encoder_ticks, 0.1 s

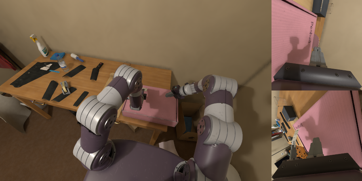R joints 5 54 12 79 -120 -48 -39, 564 -93 181, 14 63 -76, -18 -74 -65, 0. L joints -17 29 45 101 19 -57 -92, 542 105 203, 88 2 -48, 48 1 88, 0. Torso joints 764. Base. Head 14 52. Camera 17 18 873, 60 15 -78, 25 -97 0
2111,2661,2186,2945,685,1503,1603,0,1854,2375,2562,3197,2267,1401,1004,0,764,0,0,2048,2212,2634

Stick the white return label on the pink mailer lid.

2111,2661,2187,2946,686,1503,1602,0,1749,2386,2546,3191,2382,1424,985,0,764,0,0,2048,2212,2635
